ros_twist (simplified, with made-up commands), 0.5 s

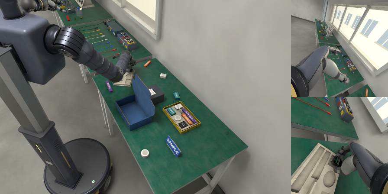R 642 -235 836, 1 -4 -100, 98 18 1, 34, tips 15 17 124, 24 66 125, 6 66 125, -10 43 56, -22 41 51. L 513 149 1319, 64 -58 -50, -72 -69 -11, 96, tips 15 12 123, 23 -106 124, 6 -106 125, -10 -40 67, -21 -39 60. Base. Camera -530 -760 1753, 68 22 -69, 32 -95 1

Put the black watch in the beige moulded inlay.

right_twist: {linear: {x: 0.001, y: 0.000, z: -0.003}, angular: {x: 0.00, y: 0.00, z: 0.00}}
right_gripper: {position: 0.019}
right_thumb: {thumb_x: -0.003, thumb_y: 0.000, thumb_z: -0.001}
right_index: {index_x: 0.000, index_y: 0.000, index_z: 0.000}
right_middle: {middle_x: 0.000, middle_y: 0.000, middle_z: 0.000}
right_ring: {ring_x: 0.000, ring_y: 0.000, ring_z: 0.000}
right_little: {little_x: 0.000, little_y: 0.000, little_z: 0.000}
left_twist: {linear: {x: 0.000, y: 0.000, z: 0.000}, angular: {x: 0.00, y: 0.00, z: 0.00}}
left_gripper: {position: 0.096}
left_thumb: {thumb_x: 0.000, thumb_y: 0.000, thumb_z: 0.000}
left_index: {index_x: 0.000, index_y: 0.000, index_z: 0.000}
left_middle: {middle_x: 0.000, middle_y: 0.000, middle_z: 0.000}
left_ring: {ring_x: 0.000, ring_y: 0.000, ring_z: 0.000}
left_little: {little_x: 0.000, little_y: 0.000, little_z: 0.000}
cmd_vel: {linear: {x: 0.000, y: 0.000}, angular: {z: 0.000}}
